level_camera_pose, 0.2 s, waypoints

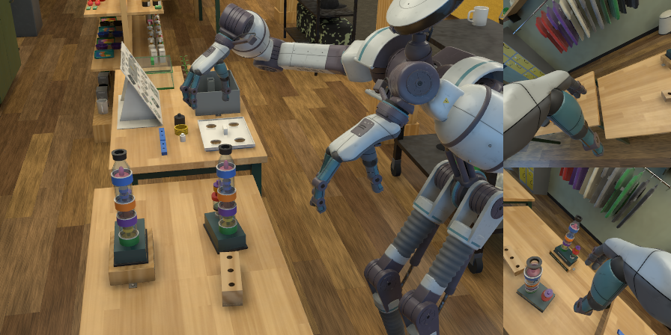R -138 686 1821, 1 100 -2, -88 0 -48, 90, tips 21 2 153, 33 113 155, 9 113 155. L 188 621 1107, -1 100 -1, 90 1 43, 119, tips 22 14 152, 30 -130 154, 6 -130 154. Base. Camera 1123, 0 45 89, 100 1 0
R465671705501600498412500452090t500500500i500500500m500500500 L547655527499600499590501543119t500500500i500500500m500500500 B500500500

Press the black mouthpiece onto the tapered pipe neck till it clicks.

R465672706501600498412500452090
